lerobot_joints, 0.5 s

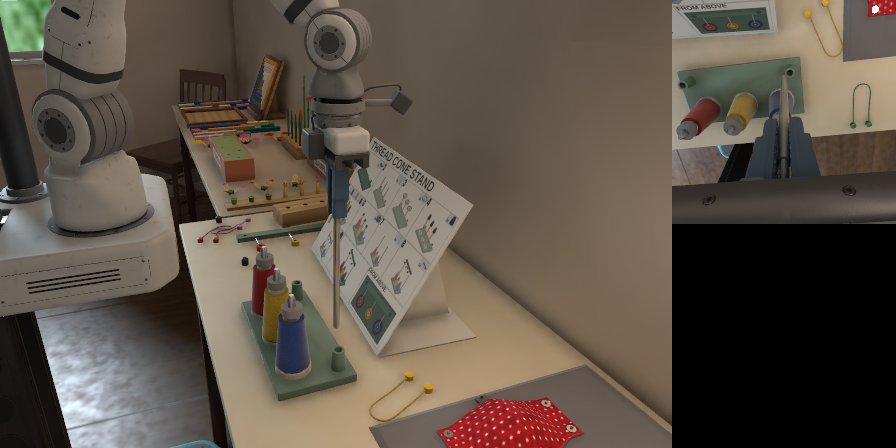R joints 37 14 123 0 43 -37, 389 -250 291, 0 0 -100, 0 -100 0, 9. Torso joints 590. Base. Camera 156 -894 576, 31 86 -41, 94 -34 1
{"j1.pos": 37.3, "j2.pos": 13.9, "j3.pos": 123.0, "j4.pos": 0.2, "j5.pos": 43.1, "j6.pos": -37.4, "grip.pos": 8, "t1.pos": 590.1, "forward.pos": 0.0, "left.pos": 0.0, "turn_left.pos": 0.0}

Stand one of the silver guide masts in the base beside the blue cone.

{"j1.pos": 38.0, "j2.pos": 16.3, "j3.pos": 122.6, "j4.pos": -0.1, "j5.pos": 41.0, "j6.pos": -37.9, "grip.pos": 0, "t1.pos": 590.2, "forward.pos": 0.1, "left.pos": 0.0, "turn_left.pos": 0.0}
